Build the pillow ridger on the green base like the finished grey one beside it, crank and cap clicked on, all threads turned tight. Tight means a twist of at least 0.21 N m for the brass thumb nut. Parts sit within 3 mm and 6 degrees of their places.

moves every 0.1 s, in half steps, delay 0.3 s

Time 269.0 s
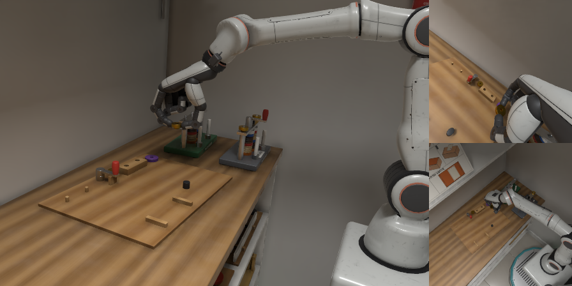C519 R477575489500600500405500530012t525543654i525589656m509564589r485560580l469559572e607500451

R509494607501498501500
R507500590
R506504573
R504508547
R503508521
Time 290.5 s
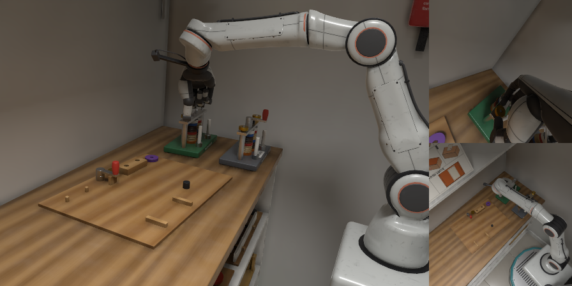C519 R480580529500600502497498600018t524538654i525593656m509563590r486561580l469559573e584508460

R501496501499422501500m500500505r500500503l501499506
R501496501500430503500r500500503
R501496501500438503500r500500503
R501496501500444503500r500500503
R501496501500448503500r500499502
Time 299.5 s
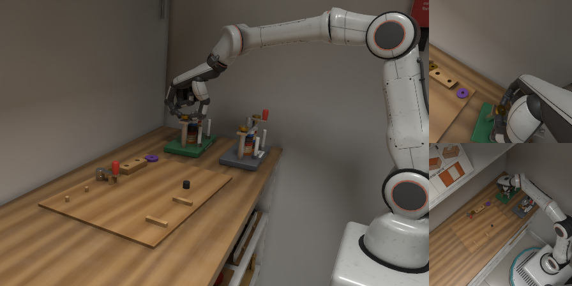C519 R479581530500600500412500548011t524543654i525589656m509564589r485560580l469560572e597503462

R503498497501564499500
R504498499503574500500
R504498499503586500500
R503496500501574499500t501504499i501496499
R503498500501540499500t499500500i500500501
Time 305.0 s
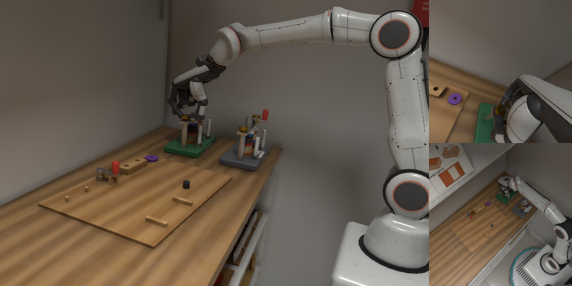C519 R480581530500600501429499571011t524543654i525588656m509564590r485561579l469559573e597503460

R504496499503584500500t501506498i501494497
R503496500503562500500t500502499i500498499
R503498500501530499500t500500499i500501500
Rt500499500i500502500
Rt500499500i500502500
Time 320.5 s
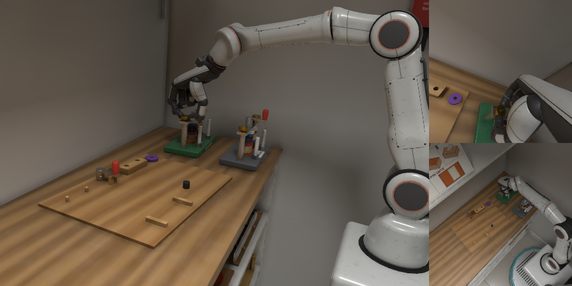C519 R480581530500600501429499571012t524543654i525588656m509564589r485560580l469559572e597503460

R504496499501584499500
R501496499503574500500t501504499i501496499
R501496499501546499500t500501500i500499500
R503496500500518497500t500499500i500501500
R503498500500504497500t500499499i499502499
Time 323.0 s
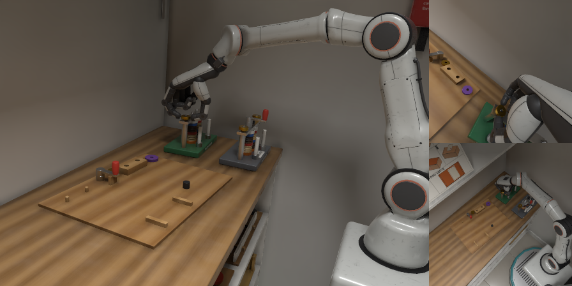C519 R479581530501600502403500523017t524539655i524594656m509562605r486557594l470555585e596504465

R500500497496430498500
R500498497496422498500t500502500i500499501
R500498497497422500500t500505500i500496501
R501498499496428498500i500495500
R501500499497442497500t500499500i501494500
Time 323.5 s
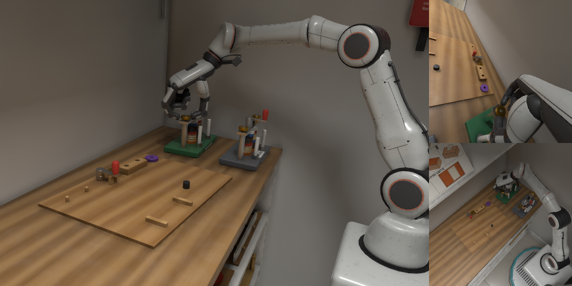C519 R479580529500600503411501454017t524540655i524594656m509562605r486557594l470555585e584514480

R500500497497468497500i500498499
Rt500502498i500497498m500500499r500501499l500501499
R501500499499502499500t501507497i501495497m500500496r500500496l500500496
R503500500499522499500t501508497i502493497m500500495r500500496l501500496
R503498500500550500500m500500495r500500496l501501496
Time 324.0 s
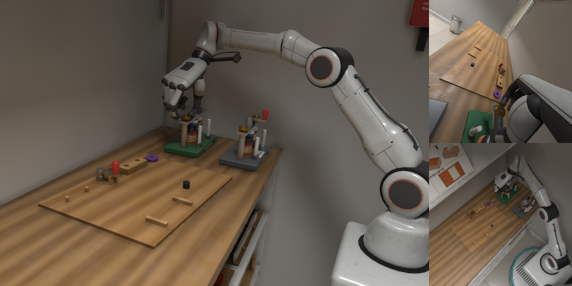C519 R478580529499600502438501421014t524540655i525589657m509562605r486557594l470555585e573526489

R503496500501568501500t501508498i501493498m500500496r500500496l501501496
R504496499500576503500m500500496r500500496
R504498499501580504500m500500496r500501496l500501497
R506498500504578504500i501493497m500500496r500501496l500501497
R504498499503570503500m500500496r500501496l500501497
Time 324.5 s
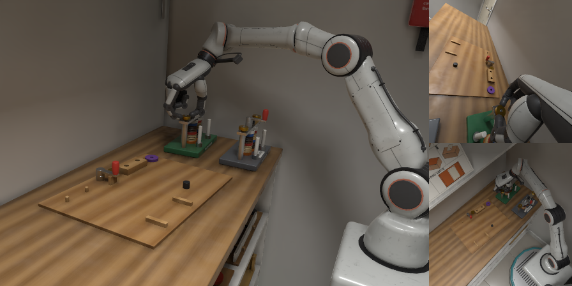C519 R479581530501600501413502451011t524542654i526588656m509562598r486557588l470556579e580517483

R504498499503564503500m500500496r499501496l500501497
R504498499504560502500
R504498499504556502500m500501497r499502498l500501498
R504498499504554502500
R504498499503550500500
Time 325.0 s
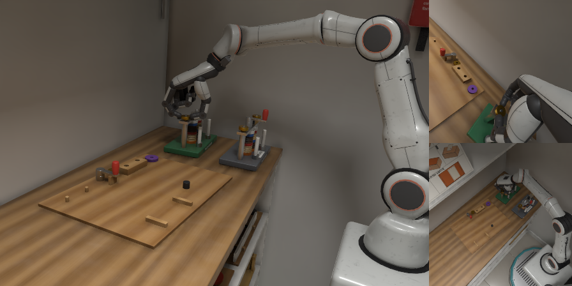C519 R479581530500600500403500523011t524543654i525588656m509562591r486558581l469558574e595505466

R504498499503550500500m500501499r500502499l500501499
R504498499503552500500
R504498499503554500500
R504498499503560500500
R504498499503564500500
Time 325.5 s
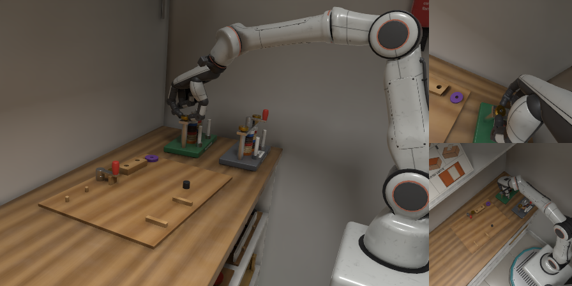C519 R479581530500600500422500563012t524543654i525588656m509564589r486560580l469560572e597503461

R504496499501574499500
R503496497501584499500t501506498i501493498
R503496497503562500500t500503499i500497499
R503498500503530497500t499500500i500501500
R503498500500510497500t500499500
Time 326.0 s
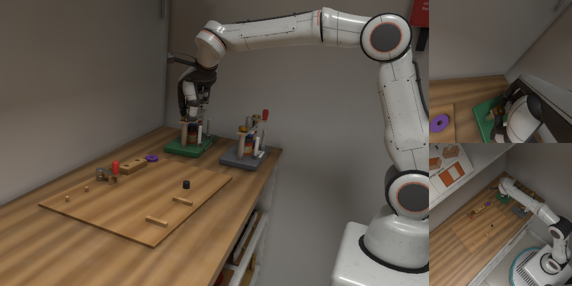C519 R480581529499600500475499597012t525543654i525588656m509564589r486561580l468560572e591505459

Rt500498499i500502499
Ri500502499
Rt500497500i500503500
hold
R503498500500496500500t500499500i499502500m500499505r500498503l501498503
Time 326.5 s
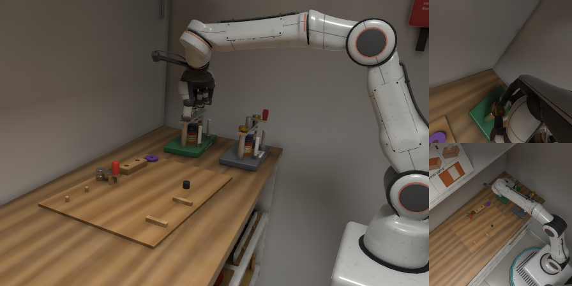C519 R480581529499600502497498600015t524540654i525590656m509564589r486561580l468560572e584508460

R503498500500490500500i499502500m500498510r500496505l500499505
R501498501500464500500t500501500m500498512r500498509l501498505
R500498503500430500500m500499510r500499506l502496505
R501496501500420500500m499500506l501497505
R503496500500428500500m499500504r500500503l501498504
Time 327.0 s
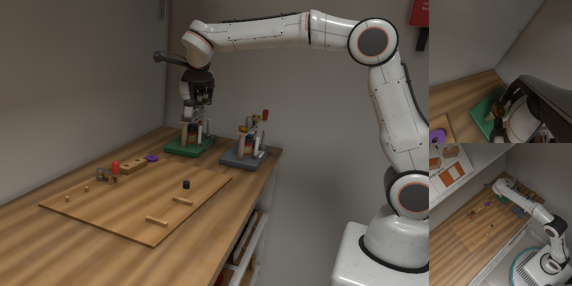C519 R480581529500600501484499599018t524539654i524594656m509562598r486557585l469558577e587507460

R500498500499436501500r500500503
R501498501500442503500r500500503l501500502
R501496501500446503500r500500503l500500502
R503496500497450503500l500501502
R501496501497450503500
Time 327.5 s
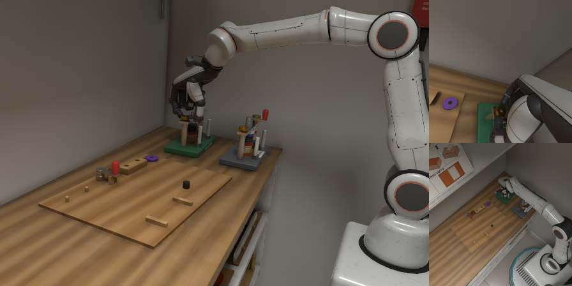C519 R479581530502600502429500571017t524539654i524594656m508561605r486557591l470555582e596503460

R501496501499450501500
R500496500499448501500
R499498499499446501500
R500498500499442501500
R501498499497438500500
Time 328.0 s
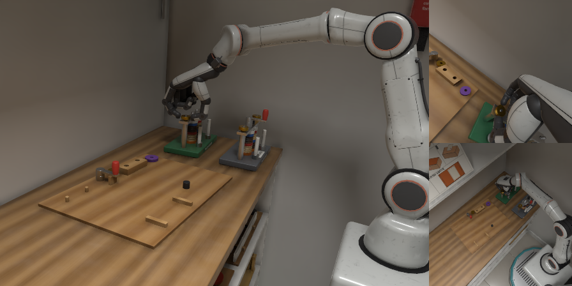C519 R479581530501600502403500524017t524539654i524594656m508561605r486557593l470555584e595504465

R500498500497432500500
R499498499496426498500
R500498497496420498500t500504500i500497500
R501500499496422498500t500505500i500495500
R501500499497430497500
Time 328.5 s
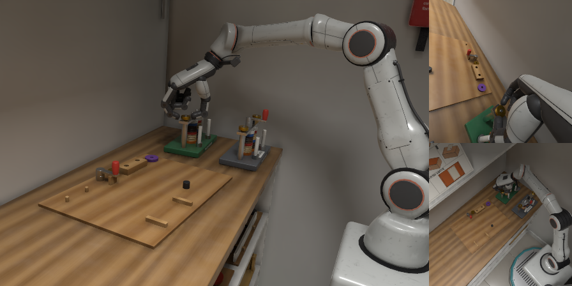C519 R479580530500600503407501463017t524539654i524594656m508561605r486557593l470555584e586512477

R500500497497454497500t500498500i501495500
R502498496496478498500i500499500
R502498496497496497500t499501499i500498499m500501500
R501500499499510499500t500505498i501495497m501500496r500500496l501501497
R503500500500532500500m501500495l501501496
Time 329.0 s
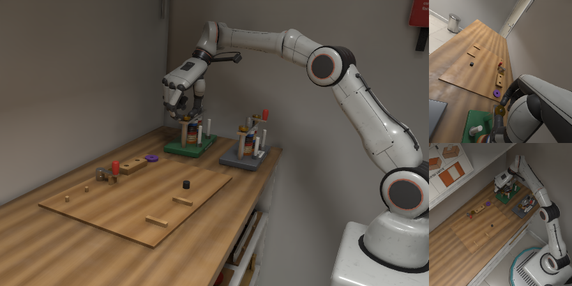C519 R478581529499600502437501422013t525541655i525590657m508561605r486557593l470555584e574525489

R503498500500556500500t501506499i501495499m500500495r500500496
R503496500501572501500m500500495r500500496l501501496
R503496500501580504500t501506499i500494499m500500496r500500496
R506498500501580504500t501507498i501494498m500500496r500501496l500501497
R506498500503574503500i501493497m500500496r500501496l500500497
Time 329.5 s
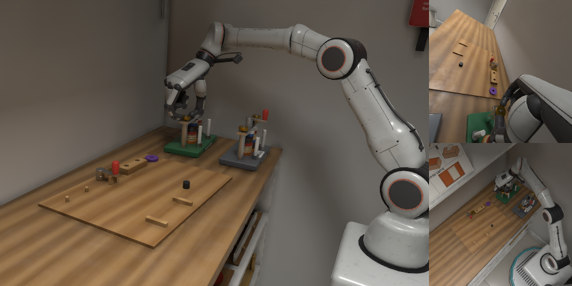C519 R479581530501600501417502444011t524542654i525588656m509561599r486558589l470556580e578520485

R504498499505570503500t502509498i502492497m500500496r500501496l500501497
R504498499505564503500i501492497m500501496r499501496l500501497
R504498499503558503500
R504500499501554501500t502508497m500502498r499502498l500501498
R504498499503550500500
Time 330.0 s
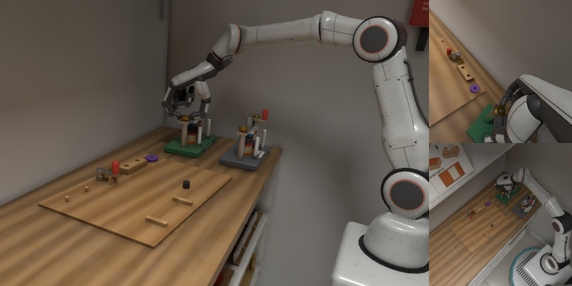C519 R479581530501600501401501511010t524543654i526588656m509562592r486558583l470558575e593506469

R503498500503550500500
R503498500503552500500m500501499r500501499
R504498499503552500500
R504498499503556500500
R504498499503562500500
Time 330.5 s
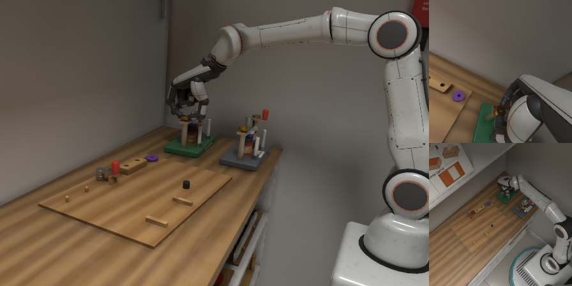C519 R479581530500600500422500562011t523543654i525588656m509564590r485560580l469559573e597503461

R503498497504570499500
R503498497503580497500
R504498499501578499500t503505499i501495498
R503498500501552499500t501501500i500499500
R500498500501522499500t501500500i500501500
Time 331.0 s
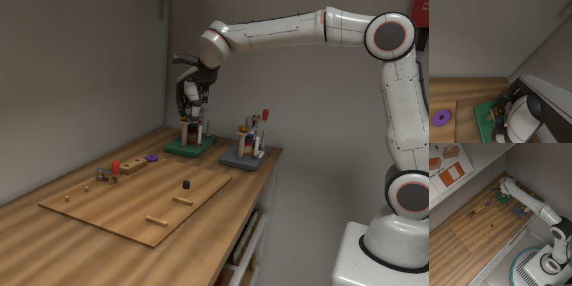C519 R480581530499600501465499594012t522543654i525588656m509565589r486561580l469559572e593504459

R499498499500508497500t501499500i499502500
Rt502499500i500503500
Rt501498500i500503500
R503500500t500497499i500503500
Rt500497499
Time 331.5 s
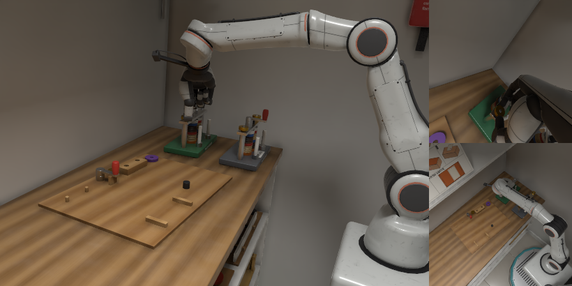C519 R480580529499600502497498600015t522541655i525590657m509565589r486561580l469559572e584508460

Rt501499500i500502500m500499504r500499502l500499502
R503498500500496500500m500499508r500498506l500499504
R503498500500492500500t501501501i499501500m500499508r500498505l500498504
R501498501500466500500m500500508r500498509l501498508
R501498501500432500500t501501500m500499507l501498506
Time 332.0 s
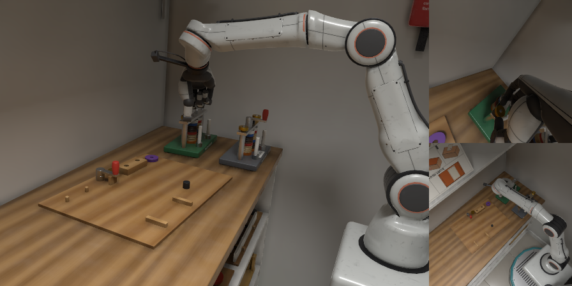C519 R480581529500600502496498600019t523538654i525594657m509563593r486559582l469558575e584508460

R503496500500418500500m500499507r500499506l500501504
R501496501499424501500r500500503l501500502
R500496503500434503500r500500502l501500502
R501496501500440503500
R503496500500444503500r500500501l500499501
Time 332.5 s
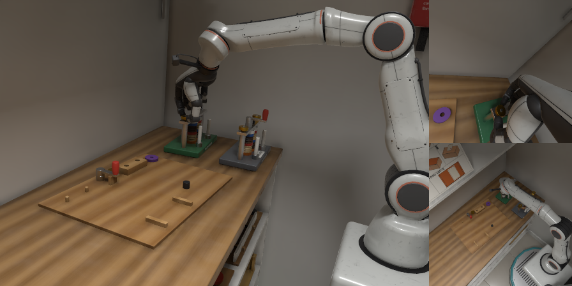C519 R480581529502600501444500583018t524539655i524594657m509562605r486557592l469557582e594504459

R501496501499450501500
R501496501499450501500
R500498500497450503500
R500498500497450503500
R500498500499446501500
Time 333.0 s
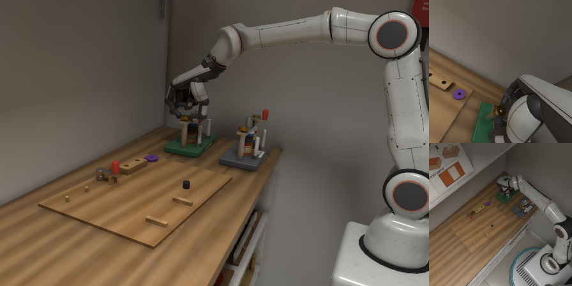C519 R479581530501600502412500547018t524539654i524594657m509562605r486557594l469556584e597503462

R500496500499442501500
R501498499497436500500
R501498499497432500500
R500498500497438500500
R500498500497462500500
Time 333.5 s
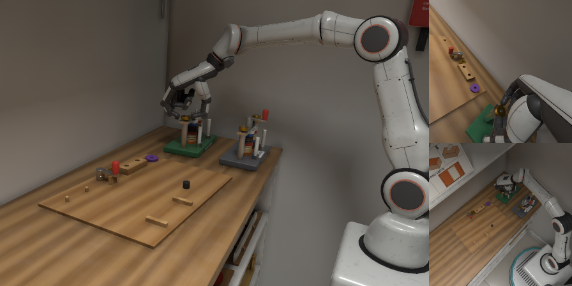C519 R479581530500600503400500497018t524539654i524594657m509562605r486557594l469555584e593506469

R501498499497482500500
hold
R501498499499500499500
hold
hold
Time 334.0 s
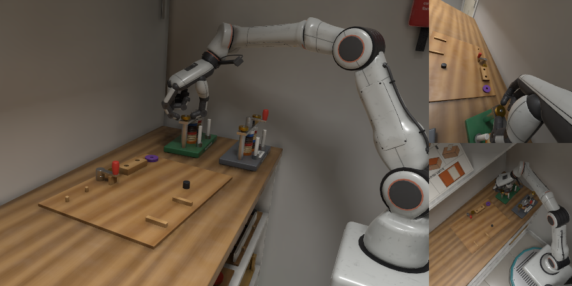C519 R479581530499600502409500459018t524539654i524594657m509562605r486557594l469555584e585513479

R503500500
R501502501t500502500i500497500
Rt501505500i501495500
Ri501495500
Rt500498500i501495500
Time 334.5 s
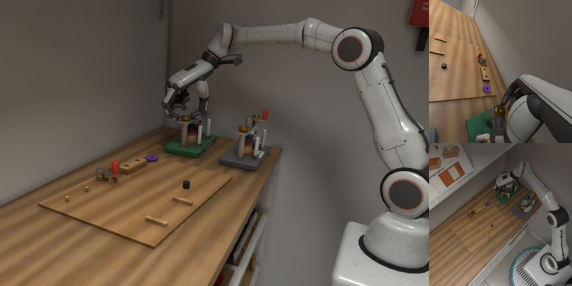C519 R479581530500600502409501459017t524540654i524594657m509562605r486557594l469555584e585513479

Ri500499500
Rt501506497i501494497m500500498r500500498l501500499
R501500499500502500500t501515495i502487494m500499495r500500496l501501496
R501498499500508500500t502520492i503481490r500500496
R501496499500514500500i503483492m500500495r500500496l501501496
R503496500501522501500t503520492i504482491m500500495r500500496l501501497
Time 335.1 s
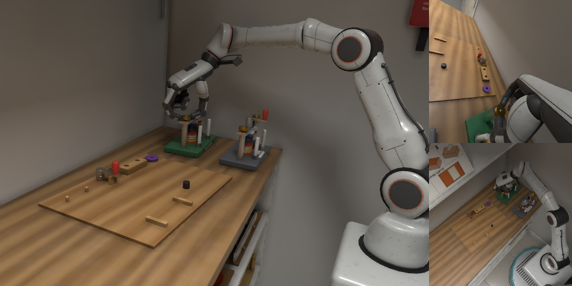C519 R478581530500600502409501459013t524541654i525589656m509562605r486557594l470555584e585513479

R503496500501528501500r500500496l501501497
R503496500501532501500m500500496r500501496l500501497
R501498499501532501500m500500496r500501496l500501497
R501496499501532501500
R503496500500532500500m500501496r499501496l500501497
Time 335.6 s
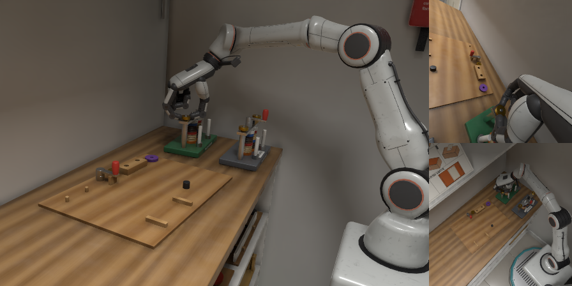C519 R479581530500600502403500475009t522543654i527587655m509561596r486557587l470557578e588510475

R503498500500532500500
R503498497501532501500
R503498495501530501500t509519492i501482492m500502498r500502498l500500499
R503498495503532500500
R502498496503532500500
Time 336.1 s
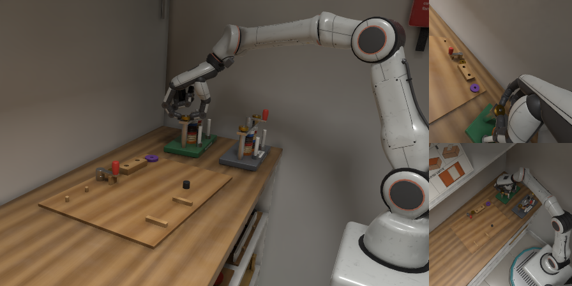C519 R479581531500600501400500505009t520544654i528586655m509562590r486558581l469559573e593506470

R500498494500530500500
R501498489500526500500
R501498489501518499500
R499498490501510499500
hold
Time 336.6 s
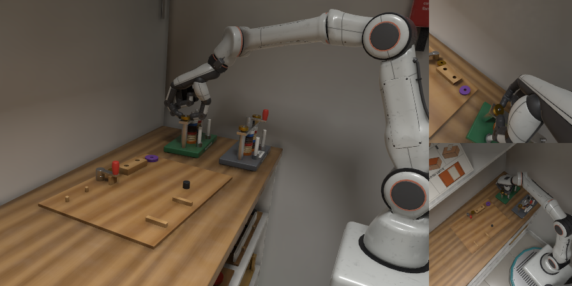C519 R479581532499600501406499533009t521544654i526585655m509564589r486560580l469559572e596504465

R498498489t510519491i503485492r499502499
hold
Rt508515494i502488494r500501500
Rt502505498i500496498r500499500
Rt500499500i499500500
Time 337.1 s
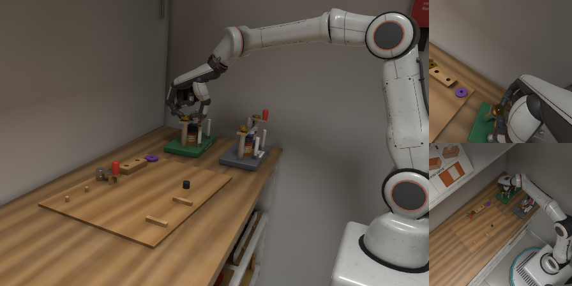C519 R480581532499600501409499541009t521545653i526585655m509564589r485561579l469559572e597504463

Rt500499500i500501500r500499500
Rt501499500i500501500
R500498494501498499500t501499500i500501500
R502496496t502496500i500505499m500499503r500499502l500499502
R502496496500494500500t504496501i499507500m500499508r500496504
R501496499500488500500t505496500m500499508r500498508l501498507
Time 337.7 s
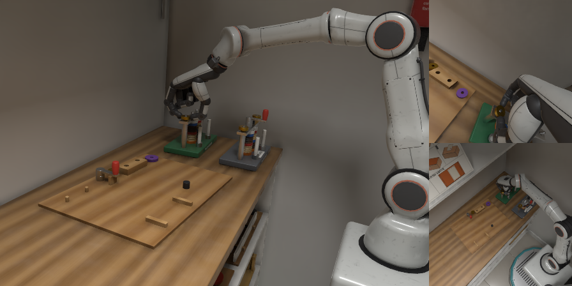C519 R479581530499600501409499541014t519541654i525588656m509564589r486560580l469559572e597504463

R503498500500472497500t503500500i499502501m500500509l501499505
R501500499499456499500m500499508r500500504l502497505
R500500500500446500500t500502500m500499507r500500503l501498504
R500498500500438500500r500500503l501498504
R500498500497432500500r500500503l500501504
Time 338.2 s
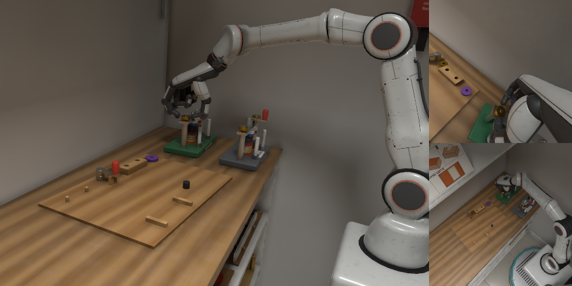C519 R479581530500600502403500526020t524537654i524595656m509563599r486557587l469557579e596504464

R500498500496430498500m499500501r500500503l500501502
R503498500497446500500r500500503
R501498499497470500500m500500501l501500501
R503498497497488500500
hold
